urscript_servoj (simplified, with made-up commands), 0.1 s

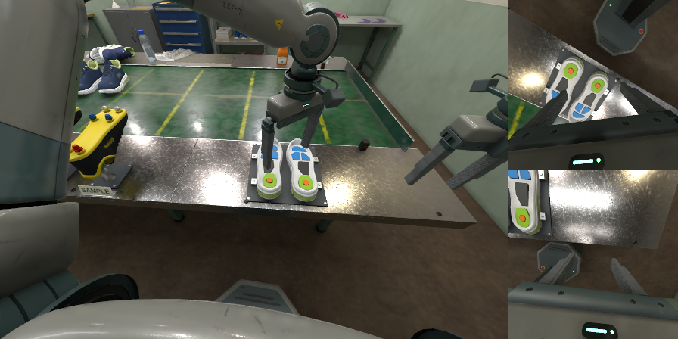R joints -44 110 58 125 -72 91 -129, 441 -393 206, 0 0 -100, 0 -100 0, 88. L joints 126 10 -110 108 -58 69 128, 478 -33 218, 0 0 -100, -67 74 0, 128. Torso joints 709. Base. Head 8 49. Camera 132 8 544, 64 9 -76, 14 -99 0
right: servoj([-0.7651, 1.9163, 1.0043, 2.1897, -1.2536, 1.5923, -2.2482])
right: rq_move(80)
left: servoj([2.2029, 0.1806, -1.9224, 1.8920, -1.0184, 1.2117, 2.2286])
left: rq_move(0)
set_torso([0.709])
set_base([0.000, 0.000, 0.0000])
set_head([0.1397, 0.8630])

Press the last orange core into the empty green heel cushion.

halt
